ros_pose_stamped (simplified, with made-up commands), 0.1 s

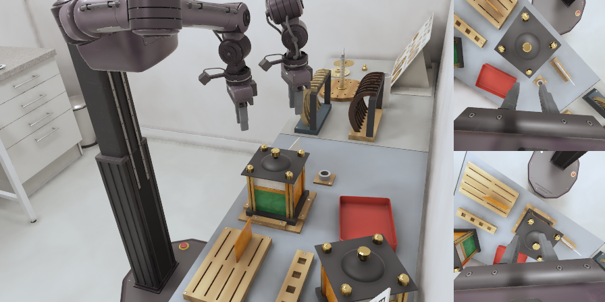R 388 -56 342, 0 0 -100, -57 82 0, 36. L 507 61 341, 0 -1 -100, -56 83 0, 36. Base. Camera 788 -983 882, -38 76 -53, 92 38 -11
right_pose: {position: {x: 0.3881, y: -0.0562, z: 0.3415}, orientation: {x: -0.296, y: 0.955, z: 0.000, w: 0.000}}
right_gripper: {position: 0.0359}
left_pose: {position: {x: 0.5074, y: 0.0615, z: 0.3412}, orientation: {x: 0.293, y: -0.956, z: 0.002, w: 0.002}}
left_gripper: {position: 0.0362}
base: {forward: 0.0000, left: 0.0000, turn_left: 0.000}

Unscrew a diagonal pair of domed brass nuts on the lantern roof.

right_pose: {position: {x: 0.3880, y: -0.0569, z: 0.3416}, orientation: {x: -0.296, y: 0.955, z: 0.001, w: 0.001}}
left_pose: {position: {x: 0.5071, y: 0.0605, z: 0.3414}, orientation: {x: 0.293, y: -0.956, z: 0.002, w: 0.002}}
base: {forward: 0.0077, left: 0.0214, turn_left: -0.024}
